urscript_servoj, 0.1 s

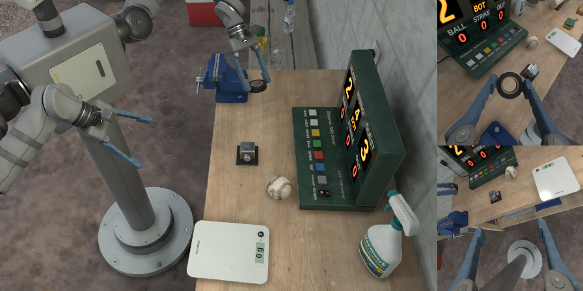R joints 82 43 -61 140 108 -95 -86, 400 -25 1120, 35 53 -77, 57 -78 -28, 124. L joints 31 117 -39 134 -97 34 9, 442 414 1071, 64 -20 -74, -29 -96 1, 60. Camera 1023 -298 1843, -48 43 -77, 72 69 -6
servoj([1.4328, 0.7434, -1.0574, 2.4410, 1.8831, -1.6549, -1.4989]) # right
rq_move(0) # right
servoj([0.5428, 2.0419, -0.6770, 2.3403, -1.6909, 0.5998, 0.1511]) # left
rq_move(131) # left

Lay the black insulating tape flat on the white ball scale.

servoj([1.4343, 0.7426, -1.0585, 2.4410, 1.8833, -1.6562, -1.4971]) # right
servoj([0.6615, 1.9354, -0.8250, 2.2532, -1.3938, 0.5382, -0.3554]) # left
rq_move(160) # left
